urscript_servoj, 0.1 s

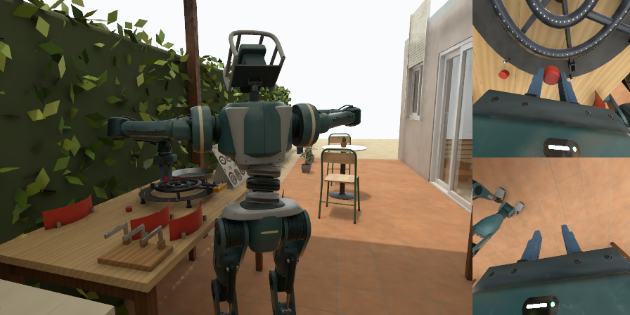R joints 102 69 -98 102 -85 93 -20, 440 -366 237, -1 0 -100, 79 -61 0, 40. L joints 103 78 -115 113 -92 79 9, 385 377 147, 0 0 -100, -44 -90 0, 29. Torso joints 431. Base. Camera -1064 281 471, 97 -18 -16, -19 -98 -3
servoj([1.7869, 1.1990, -1.7174, 1.7722, -1.4805, 1.6152, -0.3428]) # right
rq_move(162) # right
servoj([1.8061, 1.3547, -2.0049, 1.9714, -1.6053, 1.3701, 0.1543]) # left
rq_move(188) # left
set_torso([0.431])
set_base([0.000, 0.000, 0.0000])

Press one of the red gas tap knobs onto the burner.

servoj([1.7881, 1.1990, -1.7164, 1.7715, -1.4791, 1.6168, -0.3433]) # right
servoj([1.8186, 1.2269, -2.0099, 2.0790, -1.5879, 1.3533, 0.6499]) # left
rq_move(254) # left
set_base([0.000, 0.000, 0.0005])
